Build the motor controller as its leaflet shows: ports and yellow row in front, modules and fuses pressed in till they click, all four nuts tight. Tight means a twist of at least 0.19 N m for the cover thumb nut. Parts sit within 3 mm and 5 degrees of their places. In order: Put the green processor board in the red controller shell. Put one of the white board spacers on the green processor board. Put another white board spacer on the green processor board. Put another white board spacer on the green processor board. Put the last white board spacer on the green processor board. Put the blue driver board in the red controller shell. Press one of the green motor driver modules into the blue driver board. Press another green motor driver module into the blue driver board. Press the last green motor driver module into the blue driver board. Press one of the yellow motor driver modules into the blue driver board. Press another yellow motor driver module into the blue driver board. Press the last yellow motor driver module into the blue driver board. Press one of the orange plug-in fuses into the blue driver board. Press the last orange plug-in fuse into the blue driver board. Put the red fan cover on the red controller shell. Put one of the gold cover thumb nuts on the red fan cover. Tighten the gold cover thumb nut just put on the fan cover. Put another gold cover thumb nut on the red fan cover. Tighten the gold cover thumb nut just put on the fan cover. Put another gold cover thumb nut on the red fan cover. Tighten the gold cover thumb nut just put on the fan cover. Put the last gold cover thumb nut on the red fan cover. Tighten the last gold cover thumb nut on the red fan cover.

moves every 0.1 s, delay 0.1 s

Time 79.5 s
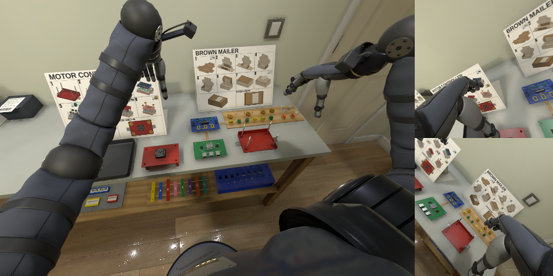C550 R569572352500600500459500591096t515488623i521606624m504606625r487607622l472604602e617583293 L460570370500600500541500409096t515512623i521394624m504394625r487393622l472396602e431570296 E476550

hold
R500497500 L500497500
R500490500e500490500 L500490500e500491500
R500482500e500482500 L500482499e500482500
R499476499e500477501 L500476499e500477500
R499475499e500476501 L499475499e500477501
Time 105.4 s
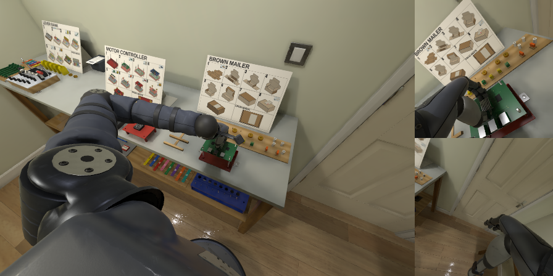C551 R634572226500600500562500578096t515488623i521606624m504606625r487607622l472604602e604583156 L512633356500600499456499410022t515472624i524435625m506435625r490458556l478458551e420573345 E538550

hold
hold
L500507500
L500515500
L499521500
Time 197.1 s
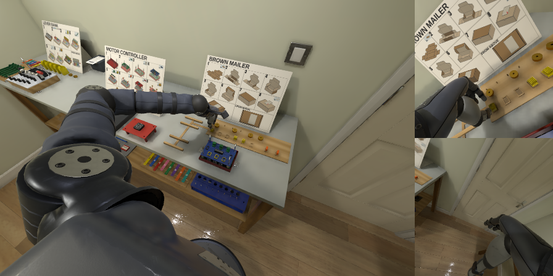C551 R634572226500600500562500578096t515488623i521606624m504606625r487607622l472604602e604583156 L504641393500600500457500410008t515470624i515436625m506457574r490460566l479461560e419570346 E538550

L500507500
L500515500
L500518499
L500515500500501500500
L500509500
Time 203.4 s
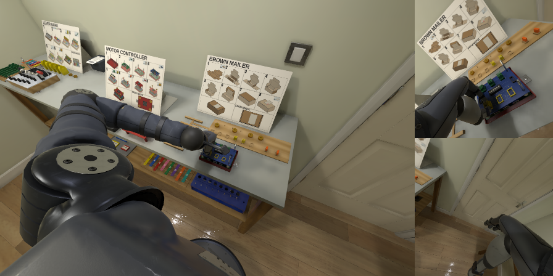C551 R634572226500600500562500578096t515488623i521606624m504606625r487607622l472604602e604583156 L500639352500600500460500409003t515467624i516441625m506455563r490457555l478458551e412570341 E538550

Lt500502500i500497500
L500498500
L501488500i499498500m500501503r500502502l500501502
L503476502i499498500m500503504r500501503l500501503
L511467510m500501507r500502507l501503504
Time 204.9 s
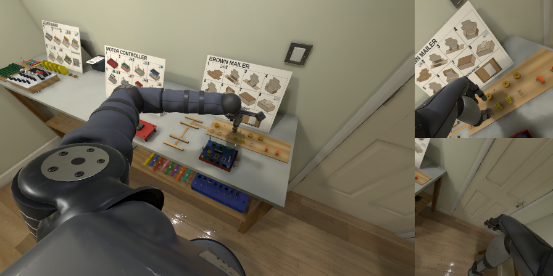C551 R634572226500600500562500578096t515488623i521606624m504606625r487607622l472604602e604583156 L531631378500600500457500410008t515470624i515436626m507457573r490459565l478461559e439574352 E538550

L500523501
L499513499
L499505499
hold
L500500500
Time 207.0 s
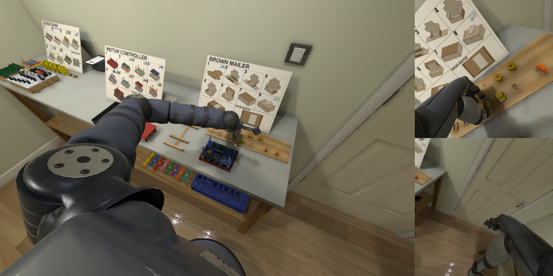C551 R634572226500600500562500578096t515488623i521606624m504606625r487607622l472604602e604583156 L533648379500600500457500410003t515467625i516441626m507456574r490460566l478461559e443581350 E538550

Lt501489496i502512495m500500497r500500497
Li502511496l501499497
Lm500500497r500500497
Lt501489497i502511496m500500497r500500497l501500498
Lm500500497l500500498
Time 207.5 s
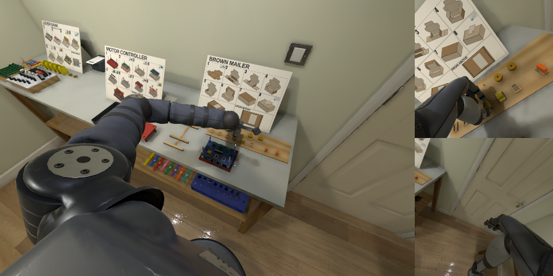C551 R634572226500600500562500578096t515488623i521606624m504606625r487607622l472604602e604583156 L533648379500600500457500410002t515466624i516442625m507456571r490460563l479460557e443581350 E538550

Lm500500497r500500497l500500498
hold
L500498500m500500497r500499497l500499498
L499489499
L497477497m500500497r500499498l500499498
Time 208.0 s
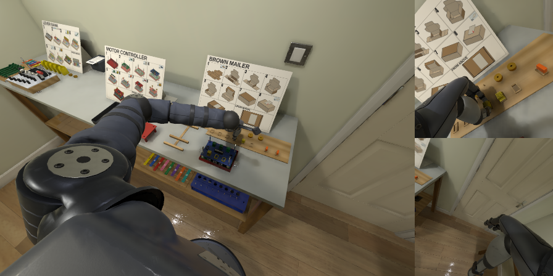C551 R634572226500600500562500578096t515488623i521606624m504606625r487607622l472604602e604583156 L533647379500600500457500410002t515466624i516442625m507456566r490460558l478459553e443581350 E538550

L492467490
L485463481500499501500
L477471471m500499498r500499499l500499499
L470484463
L466495459499499500500
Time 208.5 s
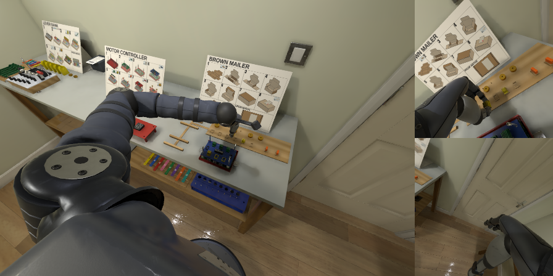C551 R634572226500600500562500578096t515488623i521606624m504606625r487607622l472604602e604583156 L525632370500600501458501409002t515466624i516442625m507455563r490459557l478458552e435575351 E538550

L466499459r499499499e473493491
L468504460500499501500
L472508465500499501500
L482515477
L492518490
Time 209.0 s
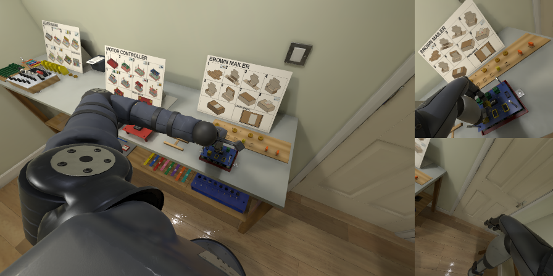C551 R634572226500600500562500578096t515488623i521606624m504606625r487607622l472604602e604583156 L509633350500600501459501409002t515466624i516442625m507455563r489458556l478458551e421573346 E538550

L498513497
hold
hold
hold
L500500500499499501500
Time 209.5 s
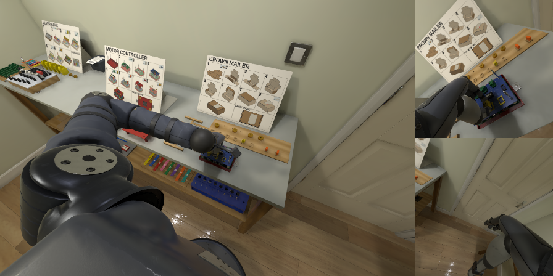C551 R634572226500600500562500578096t515488623i521606624m504606625r487607622l472604602e604583156 L508637348500600500459500409002t515466624i516442625m507455563r489458556l478458551e420575345 E538550

L500502500499498501500
L501503500499498501500
L500503500
L500504500
L499505500
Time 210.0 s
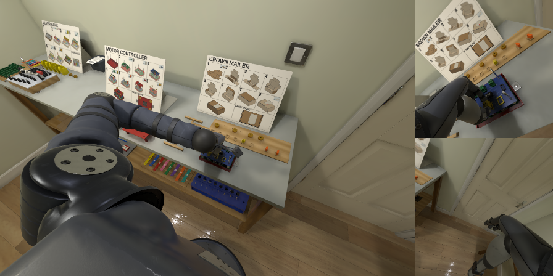C551 R634572226500600500562500578096t515488623i521606624m504606625r487607622l472604602e604583156 L508639348498600499461498408002t515466624i516442625m507455563r489458556l478458551e421575345 E538550

hold
hold
hold
L500502500
L500503500
L500503500
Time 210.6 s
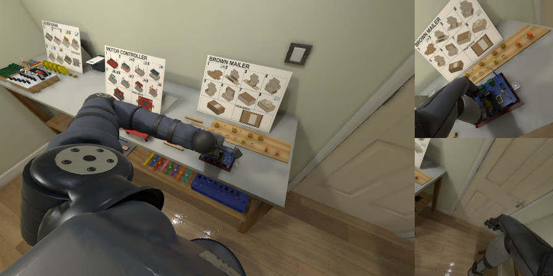C551 R634572226500600500562500578096t515488623i521606624m504606625r487607622l472604602e604583156 L508640349498600499461498408002t515466624i516442625m507455563r489458556l478458551e421576345 E538550

hold
L500500500
L500497500
L500497500
hold
Lt502489497i501510497r500499500
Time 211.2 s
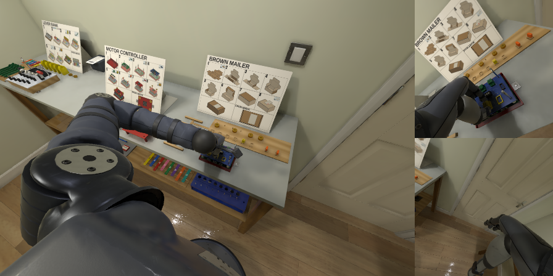C551 R634572226500600500562500578096t515488623i521606624m504606625r487607622l472604602e604583156 L508639348498600499461498408002t515466624i516442625m507455563r489458556l478458551e421576345 E538550

hold
hold
hold
L500501500t502491497i502509497
L499502500t501497499i501503499
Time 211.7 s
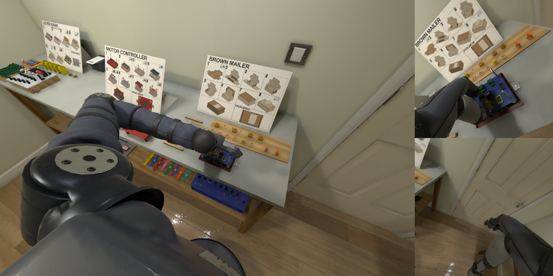C551 R634572226500600500562500578096t515488623i521606624m504606625r487607622l472604602e604583156 L508639348498600499461498408002t515466624i516442626m507455563r490457556l478458551e421576345 E538550

Lt500501500i500499500
Lt500502500i499498500
Lt500503500i499497500
L500498500t500503500i499497500
L501488500t500502500
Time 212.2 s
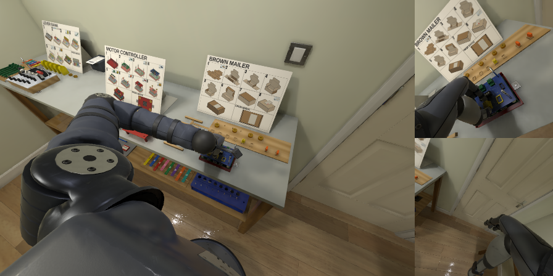C551 R634572226500600500562500578096t515488623i521606624m504606625r487607622l472604602e604583156 L508640348498600499461498408006t515469624i515439626m507455563r490457556l478458551e421576345 E538550

L503476502i500498500m500500502r500501502l500501501
L512467509500501499500m500503504r500500504l501502505
L523465518m499500506r500501505l500501503e517489511
L535476527500501500500m500502506r501503505l501502505e529495514
L543490533500502500500m499499507r500503504l501501504e536502513
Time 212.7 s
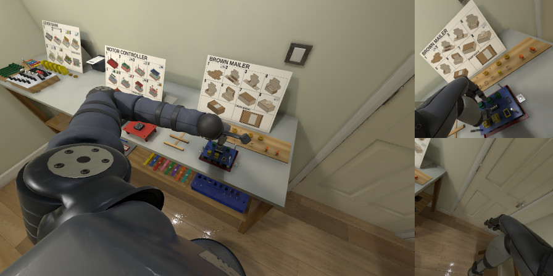C551 R634572226500600500562500578096t515488623i521606624m504606625r487607622l472604602e604583156 L515626354499600499461499408008t515470624i515436626m506457567r490458560l478459555e424572348 E538550

L546498535500502499500m500500505r500501504e538505511
L544501534501502499500r500499503e538504509
L539508531m500500502r500500502l500500502
L534516526501501499500
L523525518501501499500r500500501
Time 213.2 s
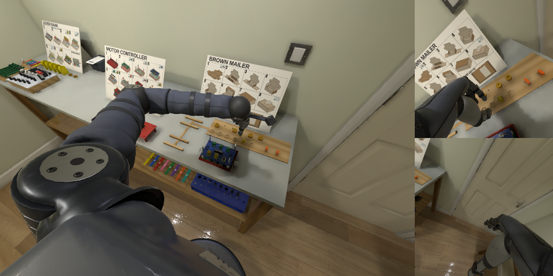C551 R634572226500600500562500578096t515488623i521606624m504606625r487607622l472604602e604583156 L537627371499600499458499409008t515470624i515436626m506457573r490460565l479461559e444574353 E538550

L512530510501501499500
L504529504
L501524501
L500514499
hold
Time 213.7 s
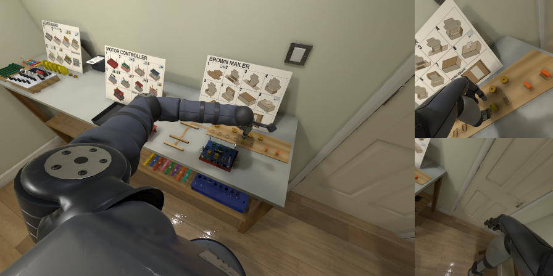C551 R634572226500600500562500578096t515488623i521606624m504606625r487607622l472604602e604583156 L542640375500600500457500410008t515470624i515436626m506457574r490460566l478461560e451581352 E538550

L499501500
hold
L499501500
L500507499
L500514499
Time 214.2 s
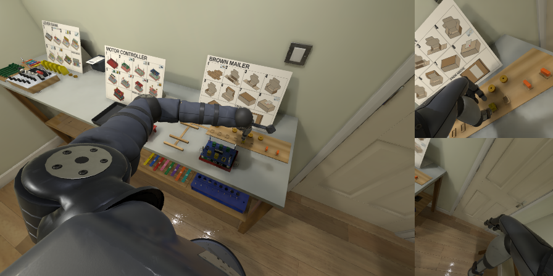C551 R634572226500600500562500578096t515488623i521606624m504606625r487607622l472604602e604583156 L542641375500600500457500410008t515470624i515436626m506457574r490460566l478461560e450581351 E538550

L500517499
L500515500
L500509500
hold
hold
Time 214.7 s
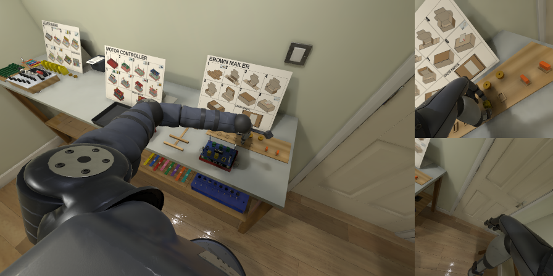C551 R634572226500600500562500578096t515488623i521606624m504606625r487607622l472604602e604583156 L542648375500600500457500410008t515470624i515436626m506457574r490460566l478461560e451584350 E538550

Lt500497500i500505500
Lt500496500i501506500
Lt500496500i501506500
Lt500496500i501507499
Lt500499500i500504499
Lt500495498i501508497m500500499r500500499l500500498
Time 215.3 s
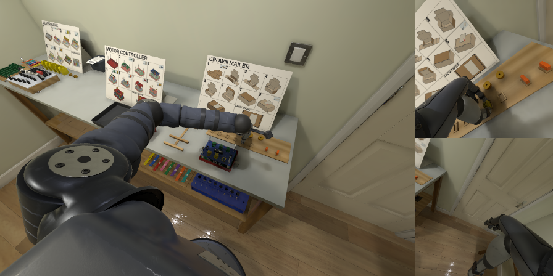C551 R634572226500600500562500578096t515488623i521606624m504606625r487607622l472604602e604583156 L542648375500600500457500410003t515467625i516441626m506457574r490460566l478461560e451584350 E538550

Lt501490497i502511496m500500497r500500497l501500497
Lt501488496i502512496
Lm500500497r500500497l501499497
L500498499m500500497r500500497e501496502
L499490499m500500497l500500498
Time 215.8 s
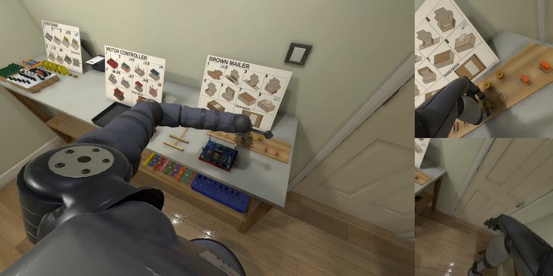C551 R634572226500600500562500578096t515488623i521606624m504606625r487607622l472604602e604583156 L542648375500600500457500410002t516466624i516442626m506457571r490460563l479460556e451584350 E538550

L499478499i502513496m500500497r500500497l500500498
L496466496
L492459491m500500497r500500497l500499498
L485459483500499500500
L478464476m500500497r500499498l500499498e481484502
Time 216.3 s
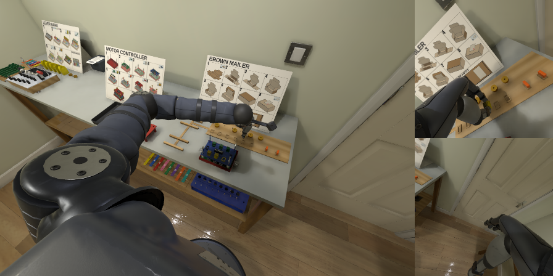C551 R634572226500600500562500578096t515488623i521606624m504606625r487607622l472604602e604583156 L540633372500600500457500410002t515466624i517442626m506456567r490460559l479459553e448579352 E538550

L472473469499499501500e478486500
L469484465499499501500e477490498
L468494463499499501500i501512496m500499498r499499499l500499499
L468502464500499501500
L472511469500499501500
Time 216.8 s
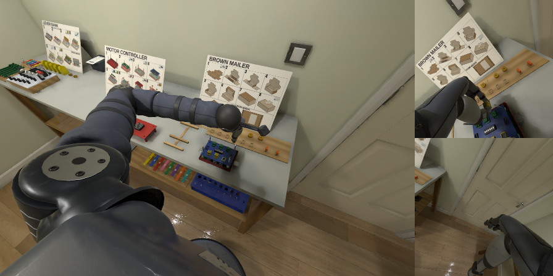C551 R634572226500600500562500578096t515488623i521606624m504606625r487607622l472604602e604583156 L524623355500600500459500409002t515466624i516442626m506456564r490459557l478458552e436573352 E538550

L478520475499499501500r500499499
L486524484
L492526491
L496524496
L498519498
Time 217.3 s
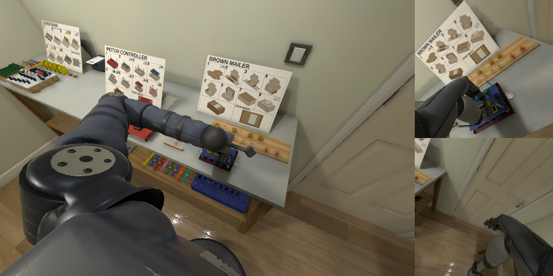C551 R634572226500600500562500578096t515488623i521606624m504606625r487607622l472604602e604583156 L516634345499600500460499408002t515466624i516443626m506455563r490458556l478458551e429577348 E538550

L500510499e502501500
L500504500
hold
hold
L500500500501500499500
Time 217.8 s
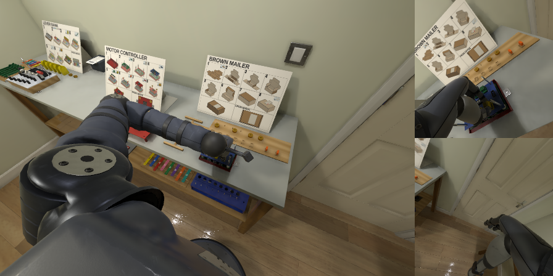C551 R634572226500600500562500578096t515488623i521606624m504606625r487607622l472604602e604583156 L515638345499600500460499408002t515466624i516442626m506455563r490458556l478458551e429579347 E538550

L500501501501500498500
L499502501
L499503500500500499500
L500504500
L500505500
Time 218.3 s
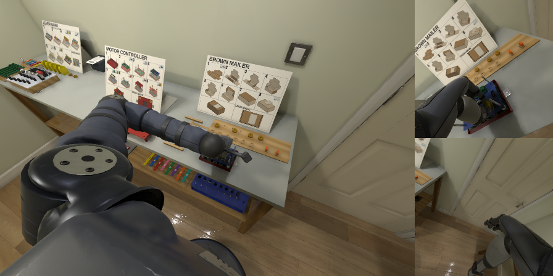C551 R634572226500600500562500578096t515488623i521606624m504606625r487607622l472604602e604583156 L515639345501600500460501409002t515466624i516443626m506455563r490458556l478458551e428579347 E538550

hold
hold
L500500500
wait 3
L500502500
L500503500
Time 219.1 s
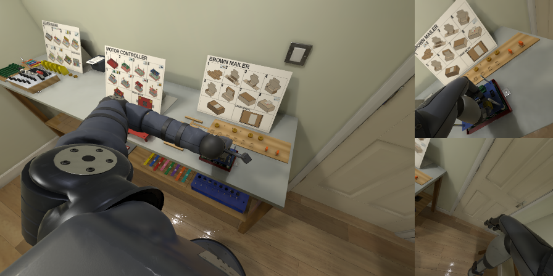C551 R634572226500600500562500578096t515488623i521606624m504606625r487607622l472604602e604583156 L515640345501600501460501408002t515466624i516443626m506455563r490458556l478458551e428579347 E538550

L500503500
hold
L500500500
L500497500
L500497500
hold
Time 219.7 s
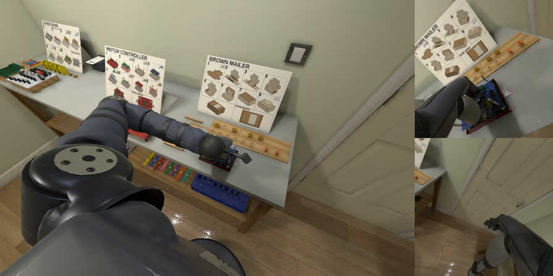C551 R634572226500600500562500578096t515488623i521606624m504606625r487607622l472604602e604583156 L515640345501600500460501408003t515467624i516443626m506455563r490458556l478458551e428579347 E538550

hold
L500500500t501494499i501506498
L500502500t501500500i500501500
Lt500501500i500498500
Lt500502500i500497500
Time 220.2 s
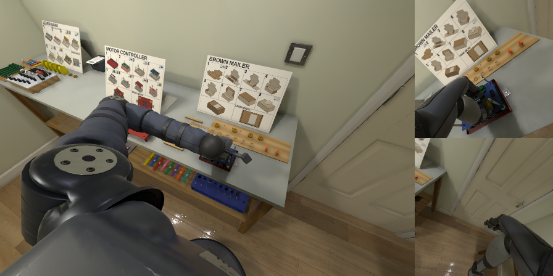C551 R634572226500600500562500578096t515488623i521606624m504606625r487607622l472604602e604583156 L515640345501600501460501408004t515468624i516442626m506455563r490458556l478458551e428579347 E538550

Lt500503500i500496500
L500498500t500503500
L500488500500501500500i499495500m500500502r500501502l500501501
L502477501500503500500t500499500i499497499m500501505r500501504l500502503
L512468504501510501500m500501504l501502506
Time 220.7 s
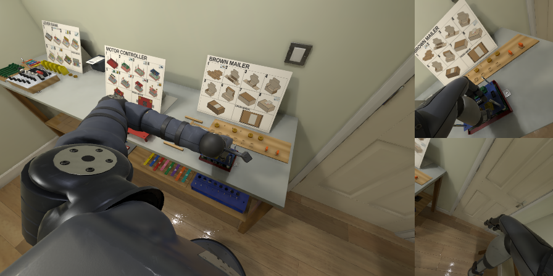C551 R634572226500600500562500578096t515488623i521606624m504606625r487607622l472604602e604583156 L516636345501600501459501409010t515471624i515437626m506455564r490458557l478458552e428579347 E538550

L522465508501519502500m500501507r500501507l500501503
L533475512501529502500m500500504r500501505l501502503e509482509
L540490514501535502500i500501500m500499504r500501505l501501503
L542498514501537501500m500500502r500500502
L543500514502538501500m500500502r500500502
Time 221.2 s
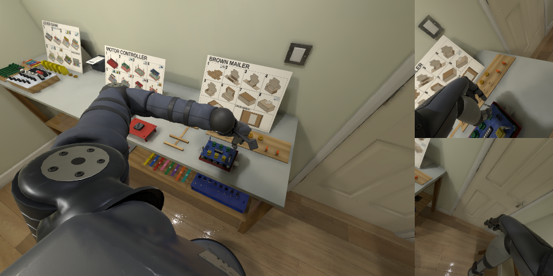C551 R634572226500600500562500578096t515488623i521606624m504606625r487607622l472604602e604583156 L531625350498600503422500437009t515470624i515436625m507456571r490460565l479461558e432571351 E538550

L542500515502538501500m500500502l500500501
L542500515502538500500m500500502l500500501
L541501514502537500500
L540503514503536500500
L538509513503534499500
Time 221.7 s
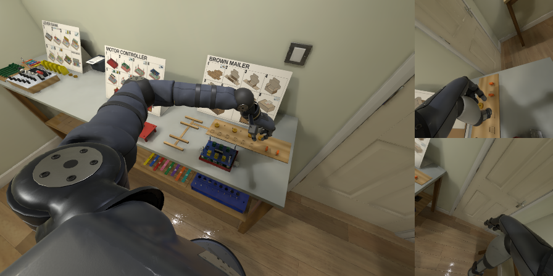C551 R634572226500600500562500578096t515488623i521606624m504606625r487607622l472604602e604583156 L553625358499600507400499501008t515470624i515436625m507457574r490460566l479461559e448569355 E538550

L535516512502531499500
L525524508501523499500
L515529505501515499500e524515493
L506529502501507499500
L502524501501503499500
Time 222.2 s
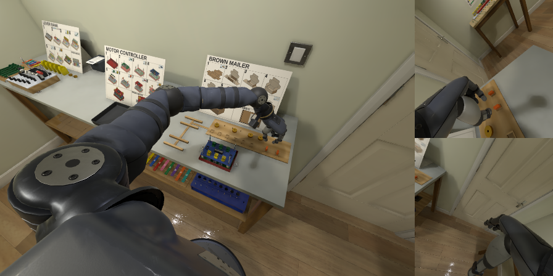C551 R634572226500600500562500578096t515488623i521606624m504606625r487607622l472604602e604583156 L567636363504600509409500542008t515470624i515436625m507457574r490460566l479461559e468574353 E538550

L500514500
L500505500
hold
hold
L499507500
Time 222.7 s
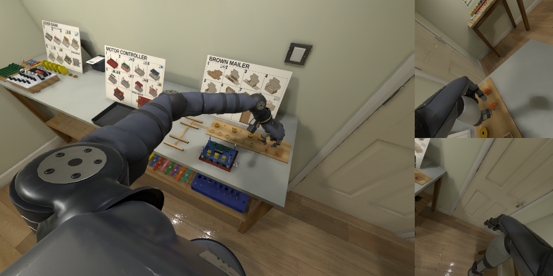C551 R634572226500600500562500578096t515488623i521606624m504606625r487607622l472604602e604583156 L567641363505599509410500543008t515470624i515436625m507457574r490460566l479461559e470578352 E538550

L499514500
L500517499
L501514500
L500509500
hold
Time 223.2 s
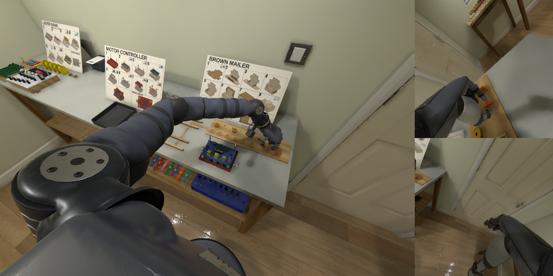C551 R634572226500600500562500578096t515488623i521606624m504606625r487607622l472604602e604583156 L567647363505599509410500543008t515470624i515436625m507457574r490460566l479461559e471581350 E538550

hold
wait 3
Lt500495500i501504500
hold
Lt500495500i501505500
Lt500496500i500505500
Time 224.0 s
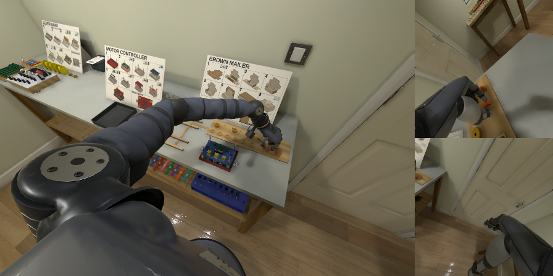C551 R634572226500600500562500578096t515488623i521606624m504606625r487607622l472604602e604583156 L567648363505599509410500543004t515467624i516439625m507457574r490460566l479461559e471582350 E538550

Lt500496500
Lt500496500i500505500
Lt500499499i500502499
Lt500495498i501506498m500500499r500500499l500500499
Lt501490496i502510496m500500497r500500497l500500497
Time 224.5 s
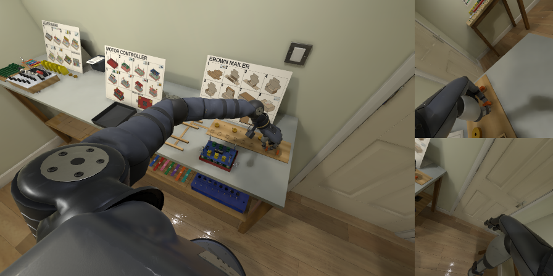C551 R634572226500600500562500578096t515488623i521606624m504606625r487607622l472604602e604583156 L567648363505599509410500543000t515463625i516443626m507457574r490460566l479461559e471582350 E538550

Lt501488496i502511496l501500497
Lm500500497r500500497
Lm500500497r500500497l501499497
Lm500500497r500500497
Lm500500497r500500497
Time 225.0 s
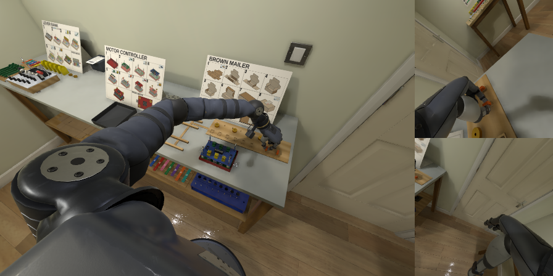C551 R634572226500600500562500578096t515488623i521606624m504606625r487607622l472604602e604583156 L567648363505599509410500543000t515462624i516444625m507456569r490460562l479461555e471582350 E538550

Lm500500497r500500497l500500498
L499494500
L499482500m500500497r500499497l500500498
L494469500e489482508
L485459500
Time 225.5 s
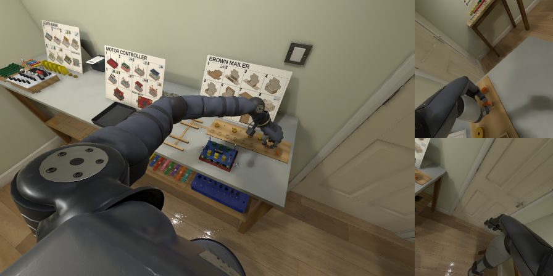C551 R634572226500600500562500578096t515488623i521606624m504606625r487607622l472604602e604583156 L567643363505599509410500543000t515462624i516444625m507456565r490460558l479460552e470580351 E538550

L472460499m500499498r499499499l500499499
L460469498
L451481498
L446492498r500499499l500499499
L444499498e447491494
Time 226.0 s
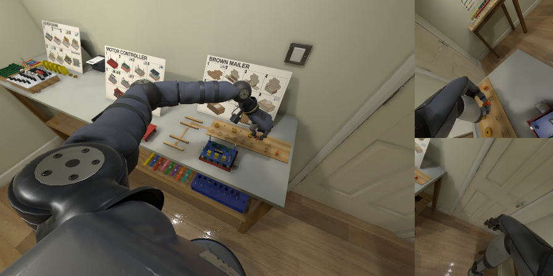C551 R634572226500600500562500578096t515488623i521606624m504606625r487607622l472604602e604583156 L548627362505599510410500543000t515462624i516444625m507455563r490459557l478459551e451571355 E538550

L444500498
L444500498
L444501497
L445501498
L445501498
